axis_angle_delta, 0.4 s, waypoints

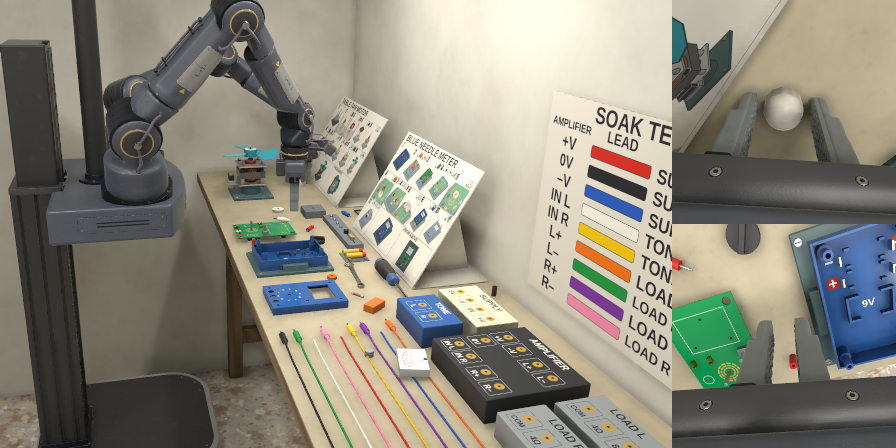R 434 -148 115, 0 0 -100, -21 -98 0, 16. L 586 384 16, 0 0 -100, -84 -54 0, 42. Base. Camera 44 -1730 646, 28 90 -34, 96 -29 3

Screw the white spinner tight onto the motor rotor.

right position: 0.0 0.0 0.0; rotation: 0.98 0.18 0.00 0.1
left position: 0.0 0.0 0.0; gripper: 0.0
base: 0.0 0.0 0.0
